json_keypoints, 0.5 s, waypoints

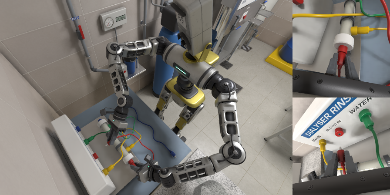R 604 19 183, 72 32 -62, 0 -89 -46, 19. L 575 167 65, 32 -71 -63, -89 0 -46, 19. Base. Camera 653 303 911, -40 -42 -82, -76 65 4
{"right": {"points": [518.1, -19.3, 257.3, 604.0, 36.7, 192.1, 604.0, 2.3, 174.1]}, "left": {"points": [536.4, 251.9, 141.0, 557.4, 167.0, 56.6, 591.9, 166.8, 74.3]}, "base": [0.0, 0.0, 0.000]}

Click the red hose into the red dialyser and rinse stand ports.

{"right": {"points": [519.6, -19.9, 256.5, 605.6, 27.8, 186.9, 605.6, 10.1, 177.6]}, "left": {"points": [534.3, 256.4, 151.8, 545.7, 173.2, 60.9, 599.1, 172.6, 87.9]}, "base": [-0.1, 0.2, 0.001]}
